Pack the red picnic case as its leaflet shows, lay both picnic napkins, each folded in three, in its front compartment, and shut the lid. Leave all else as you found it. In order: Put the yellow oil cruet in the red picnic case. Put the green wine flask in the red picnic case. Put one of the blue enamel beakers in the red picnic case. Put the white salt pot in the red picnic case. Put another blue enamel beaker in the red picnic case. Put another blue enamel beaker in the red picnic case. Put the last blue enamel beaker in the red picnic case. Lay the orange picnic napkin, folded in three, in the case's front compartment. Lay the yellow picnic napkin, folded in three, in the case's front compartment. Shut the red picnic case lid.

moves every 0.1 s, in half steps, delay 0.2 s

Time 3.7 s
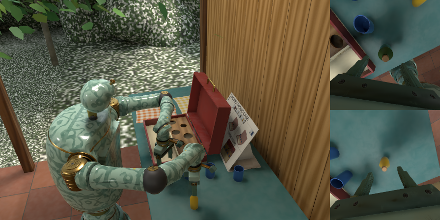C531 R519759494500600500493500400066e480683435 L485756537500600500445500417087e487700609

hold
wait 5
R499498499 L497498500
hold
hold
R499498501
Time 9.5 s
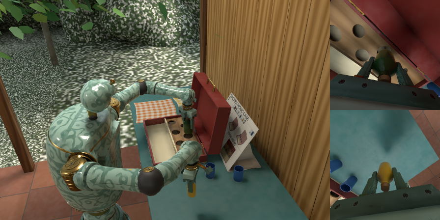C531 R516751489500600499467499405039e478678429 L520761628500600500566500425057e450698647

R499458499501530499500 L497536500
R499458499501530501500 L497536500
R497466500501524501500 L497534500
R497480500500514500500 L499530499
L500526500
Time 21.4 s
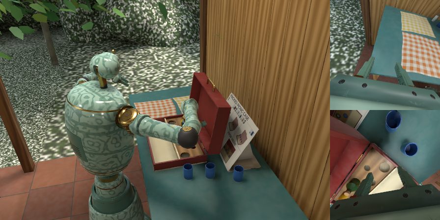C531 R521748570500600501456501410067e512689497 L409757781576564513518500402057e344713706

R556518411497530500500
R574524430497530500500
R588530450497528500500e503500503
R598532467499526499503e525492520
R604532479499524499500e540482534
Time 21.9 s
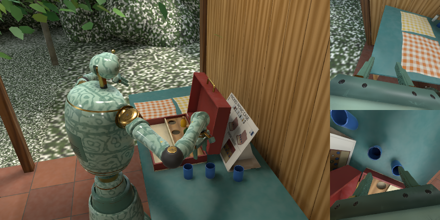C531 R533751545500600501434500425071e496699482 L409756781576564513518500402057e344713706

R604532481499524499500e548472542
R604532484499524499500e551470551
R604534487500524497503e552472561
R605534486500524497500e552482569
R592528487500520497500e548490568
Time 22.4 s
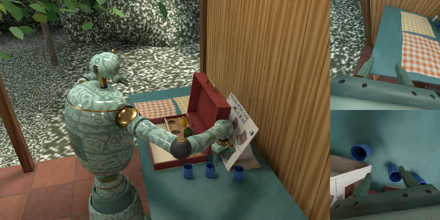C531 R561760539499600500419499442074e507693492 L409757781575564513518500402057e344713706

R567520489500514497500
R541510494499508496500
hold
R504500499
hold
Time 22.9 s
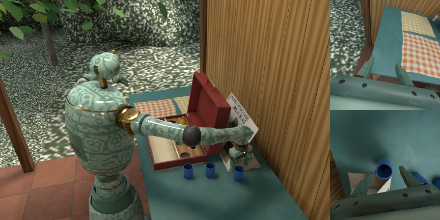C531 R581767537499600500410499455077e518690508 L409757781575564513518500402057e344713706

R500500500500502500500
R499500499
hold
R499508499
R497526500
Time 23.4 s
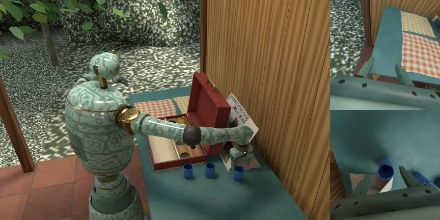C531 R582768537500600500410500456077e519690508 L409757781575564513518500402057e344713706

R497538503
R497540503
R497530503500500500460
R499514499500500500460
R499502499501500499460
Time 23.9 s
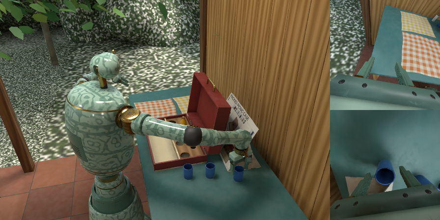C531 R581774537500600500410500456077e519693510 L409757781575564513518500402057e344713706

R499500499500500500490
R499500499500500500490
R500500500500500500490
R499490499
R497472500500498500500
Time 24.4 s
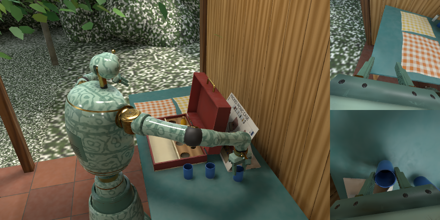C531 R581777537500600500410500456051e520693510 L409757781575564513518500402057e344713706

R486448502500492500500
R463428505500484500500
R439426506500474500500
R419442508500464500500
R406456512500458503500
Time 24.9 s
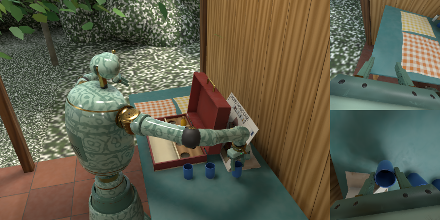C531 R579769538500600500412500452051e516691504 L409757781575564513518500402057e344713706

R402460513500456503500
R402462522499452501500
R404466533499450501500
R414470549500448503500
R425476566500446503500 L500500500
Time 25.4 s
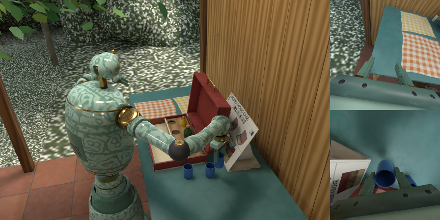C531 R553753541502600500439501421051e503695488 L409756781576564513518500402057e344713706

R437482582500446503500
R451490594500450503500
R464494601500452500500e558460564
R469496604500454500500e558456575
R472498604501454501500e556458585
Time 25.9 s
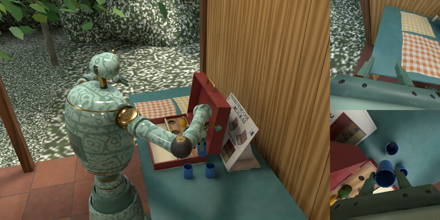C531 R534748560500600500483500402051e508692493 L409757781575564513518500402057e344713706

R473500603501456501500e547462590
R473498603503456500500
R473498603501456499500
R477498589501462499500
R481498567501470501500
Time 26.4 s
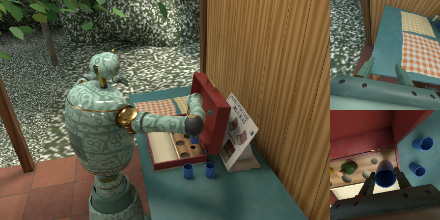C531 R527747588500600499526499403051e522681517 L409757781575564513518500402057e344713706

R488498539501482501500
R495500515
hold
hold
R499498499
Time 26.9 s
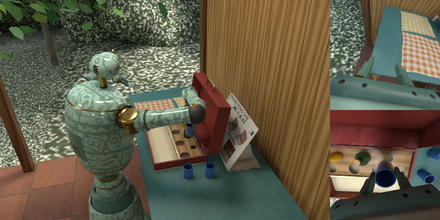C531 R523747603500600500546500411051e525678532 L409757781575564513518500402057e344713706

B500501499
B500503493
B499507486
B499510478
B499514471
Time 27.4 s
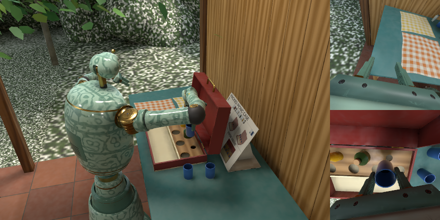C531 R522747602500600500545500411051e524678531 L412757782576564512516500401057e345713707

B498517464
B498520457
B499523451
B499525446
B498529439
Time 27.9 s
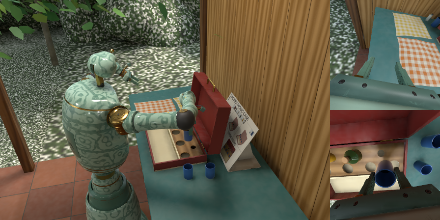C531 R518747593500600500534500406051e512678522 L430757784577564503504500400057e355713718

B498531435
B498533429
B498534427
B498536422
B498537423
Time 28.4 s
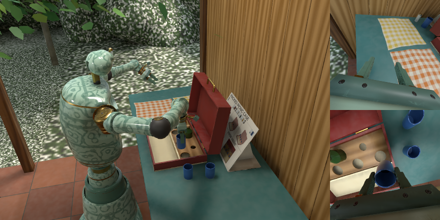C531 R506747573500600500508500400051e485678508 L471757781575564483478500402057e379713735

B498539419
B499539417
B499538419
B498538418
B498538418
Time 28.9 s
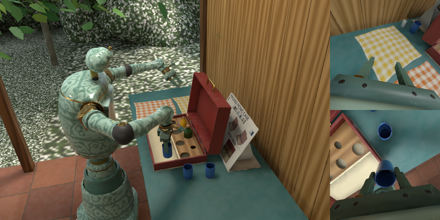C531 R486747556500600500478500403051e446678500 L516757765566564461449500414057e414713749

B498537423
B498536423
B499535426
B499532432
B498530436
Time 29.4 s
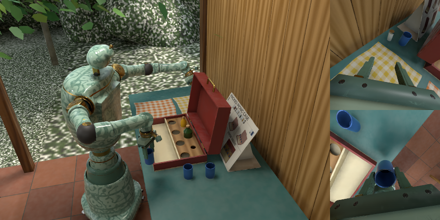C531 R462747545500600500449500414051e406678504 L554757735551564443426500433057e452713751

B498528440
B498525446
B498522453
B499520458
B499517464
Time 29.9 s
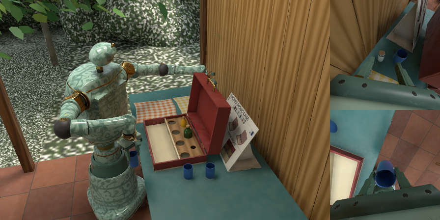C531 R443747542500600500431500428051e378678515 L575757706537564433412500452057e481713744

B499513472
B499510480
B499506487
hold
hold
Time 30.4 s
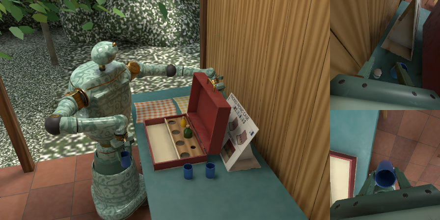C531 R433747542500600500423500436051e365678524 L583757691529564429408500462057e495713739

hold
hold
L500506506504496502500
L498512510510488504500
L498524518518480510500
L495534527525472518500
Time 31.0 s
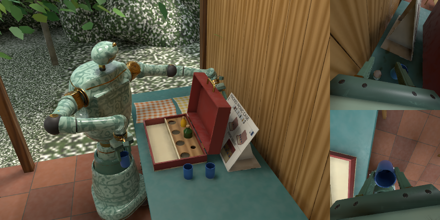C531 R433747542500600500423500436051e363678525 L583757690529565429407500462057e496713738

L495538530528468518500
L496536528529470516500
L497526523521478513500
L497516514513486507500
L498508507507492504500
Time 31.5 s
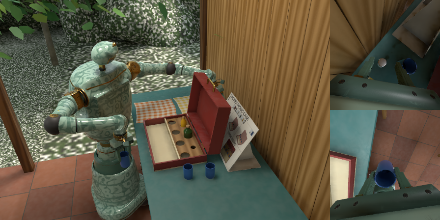C531 R433747542500600500423500436051e363678525 L583766697533583455420499440057e495710741

hold
hold
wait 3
L499500499
hold
hold
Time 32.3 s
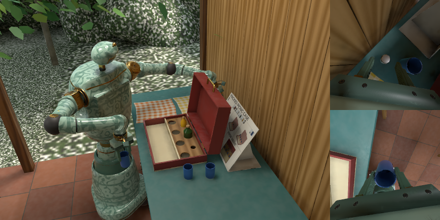C531 R433747542500600500423500436051e363678525 L582769699533587462425500434057e496710740

hold
L502506496
L506516492
L509528486
L512536483
L510530485
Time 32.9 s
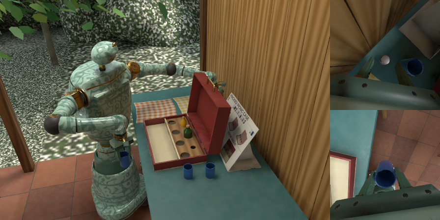C531 R433747542500600500423500436051e363678525 L583770697533587462425500434057e497711738

L507520490
L503510494
hold
hold
L499498501500500500460
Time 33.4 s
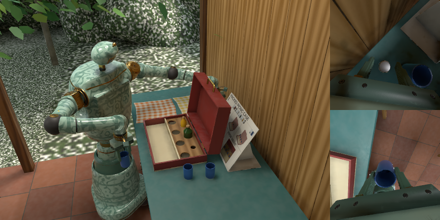C531 R433747542500600500423500436051e363678525 L585778694533587462425500434057e499715732

L499498501500500500460
L499498501500500500460
L499500501500500500490
L500500500500500500490
L500500500500500500490
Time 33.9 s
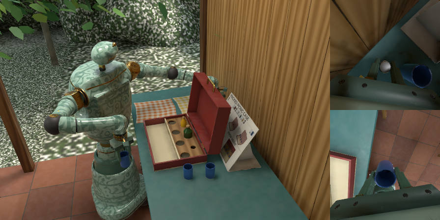C531 R433747542500600500423500436051e363678525 L585778694533587462425500434029e499715732

L500496500
L499480499501504499500
L494456494501506499500
L490426490500510500500
L488404487499514501500
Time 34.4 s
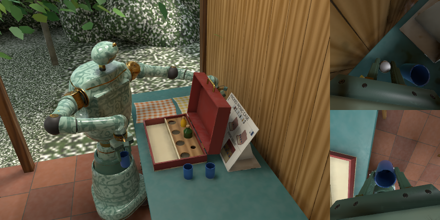C531 R433747542500600500423500436051e363678525 L585776694532587462424500435029e499715733

L486392486499516501500
L485390484500516500500
L485390484500514500500
L486392486499514501500
L485392484499514501500e510462490
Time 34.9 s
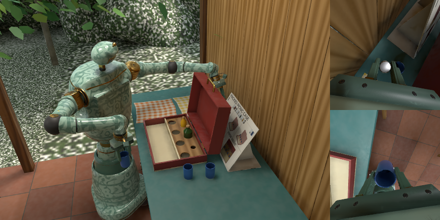C531 R433747542500600500423500436051e364678525 L582751690528587459417500445029e499706737

L482390481500512500500
L481392483
L479392481500504500500
L478392477
L475396474500498500500
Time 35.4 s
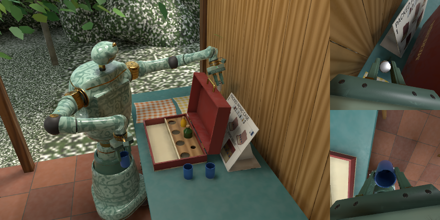C531 R433747542500600500423500436051e364678525 L578718685523587456411500453029e501696735

L468398469500496500500
L460404464499494501500
L452414455499494501500
L443430446500494500500
L432442437500494500500
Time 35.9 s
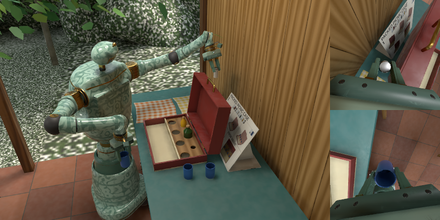C531 R433747542500600500423500436051e364678525 L569691677525587456413500451029e503686730

L427454435500494500500
L424460432499496501500
L424464429499496501500
L425476425499494501500
L428492422499492501500
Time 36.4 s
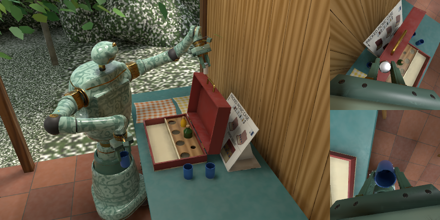C531 R433747542500600500423500436051e364678525 L550677659528586458416500446029e504679727

L441524424500490500500
L457552428500490500500
L472576436499490501500
L484590443499490501500
L490594449499490501500
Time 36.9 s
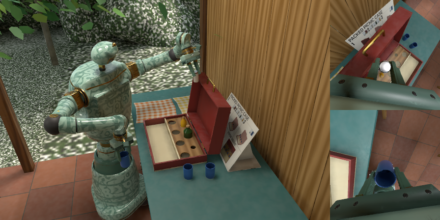C531 R433747542500600500423500436051e363678525 L535683639531587461422501438029e506676719

L491592450500490500500
L491594450500490500500
L491594450499490499500
L493594452499488499500
L493592452500488500500
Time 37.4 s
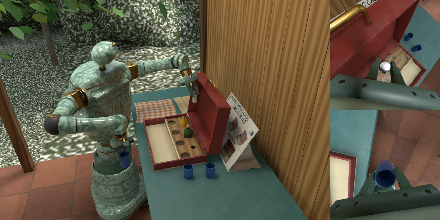C531 R433747542500600500423500436051e363678525 L532710624535587465428500430029e509687712

L491594450500490500500
L491594450499490499500
L491596450499490499500
L493596452500490500500
L494594450500488500500
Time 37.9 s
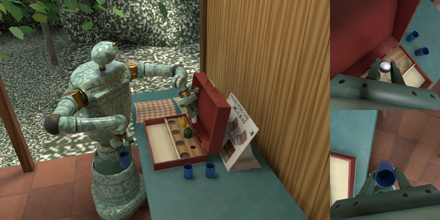C531 R433747542500600500423500436051e363678525 L530736610539587468436500423029e510699700

L493590452499488499500
L492572463499492499500
L495546477499496499500
L499524490
hold
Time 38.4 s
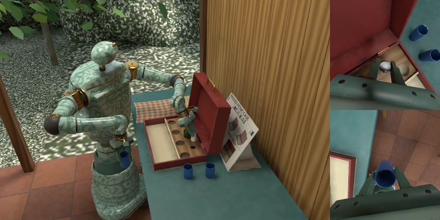C531 R433747542500600500423500436051e364678525 L528758598541587472444500417029e506711687

hold
hold
L499514499
L499530499
L497538500
L497538500
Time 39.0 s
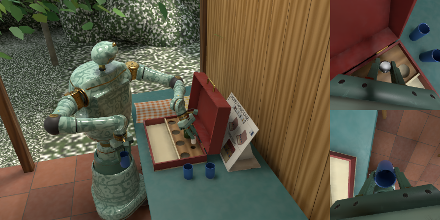C531 R433747542500600500423500436051e363678525 L528762597541587472444500417029e505713685

L497538500
L497536500
L500530500
L500524503
L500512503
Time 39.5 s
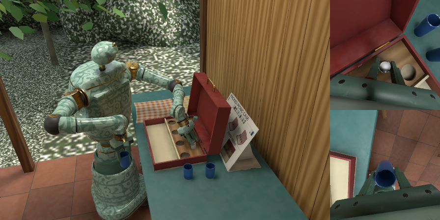C531 R433747542500600500423500436051e363678525 L527772597541587472444500417029e504719684

L499504501500500500515
hold
hold
hold
L499494501500498500500
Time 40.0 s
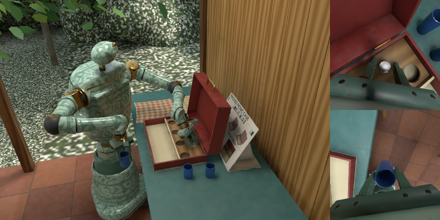C531 R433747542500600500423500436051e363678525 L527776597541587472444500417044e503721684

L498478504500494500500
L496458510500490500500
L495430521500484500500
L494410531500480500500e518452513
L493410548499488499500
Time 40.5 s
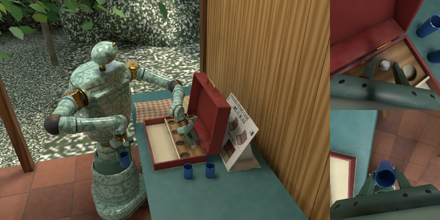C531 R433747542500600500423500436051e363678525 L527770599543587474449500414044e504719685

L493420565499498499503
L492430579500508500500
L494436586500514500500
L492438588499514499500
L494440586499514499503
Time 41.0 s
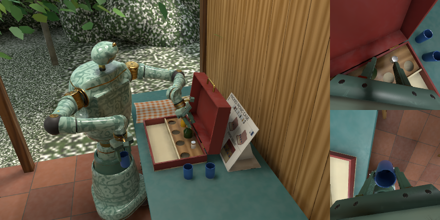C531 R433747542500600500423500436051e363678525 L525749613545586475453499412047e508707698

L494440586500516500500
L492440588500516500500
L492440588497516500500
L492440588497516500500
L492440588499516499500
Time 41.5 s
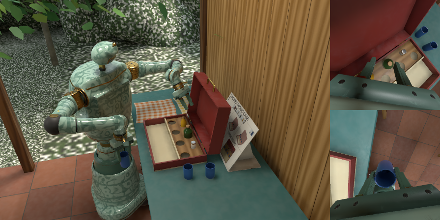C531 R433747542500600500423500436051e363678525 L523731639542584466439498421050e505699726

L492438588499516499504
L492440588499516499500
L491440589499516499500
L491438589499516499500
L492440588499516501503
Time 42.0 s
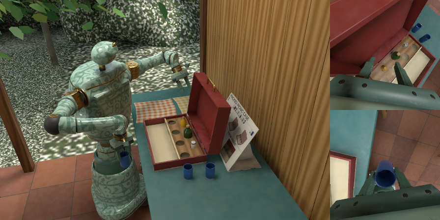C531 R433747542500600500423500436051e363678525 L521714663538583458428498431054e490691752

L492440588499516501500
L495442588499516499500
L511456587497520497500e445506533
L530480581496524498506
L556514562494528497500
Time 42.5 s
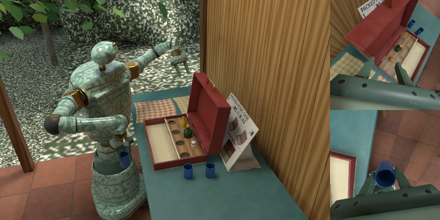C531 R433747542500600500423500436051e363678525 L519699684532582452419498442057e470687767

L574540543494528497503
L578552533494526497500
L581556533494526497503
L580556535494528497500
L578556533494526497504
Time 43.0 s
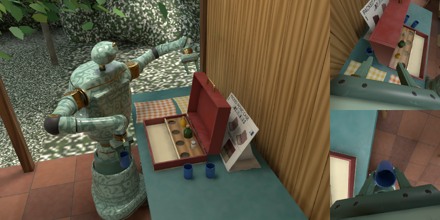C531 R433747542500600500423500436051e363678525 L535704700520578441407497464066e467689769

L580558532494526497500
L577560526494524494500
L563572509496516496500
L548584487497508497503
L531590468497498497500
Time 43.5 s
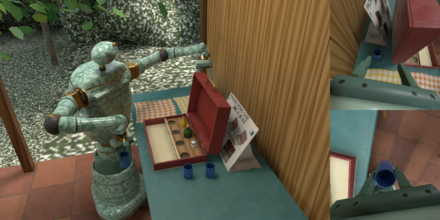C531 R433747542500600500423500436051e363678525 L558722709504573432400498491073e483691758

L518594455499490496500
L510594449500488497500
L510592449499490499500
L510594449499490499500
L510588452499488499503e519520476
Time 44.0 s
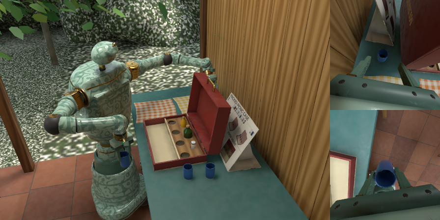C531 R433747542500600500423500436051e363678525 L565747699508572431401499488076e490696751

L507570461499490499500
L504546472
L499524487
L500506497500498500500
hold
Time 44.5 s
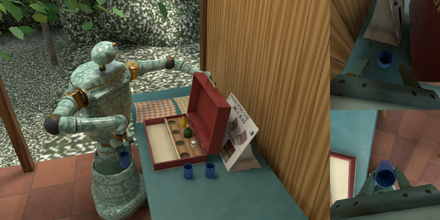C531 R433747542500600500423500436051e363678525 L566766688513571430402500482079e494701746

hold
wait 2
L500502483
L501510466e503516489
L504526455e509530478
L505540453e512536469
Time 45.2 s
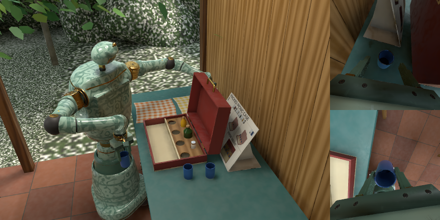C531 R433747542500600500423500436051e363678525 L567767687513571431402500481079e495702745

L508538459e511534468
L505530470e506528475
L502516484e502516487
hold
hold
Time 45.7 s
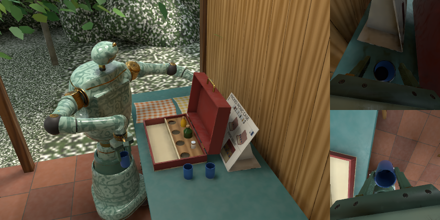C531 R433747542500600500423500436051e363678525 L568775677513571430402499481079e497711737

L499498501500500500460
L499498501500500500460
L500498500500500500460
L500498500501500499490
L500498500501500499490
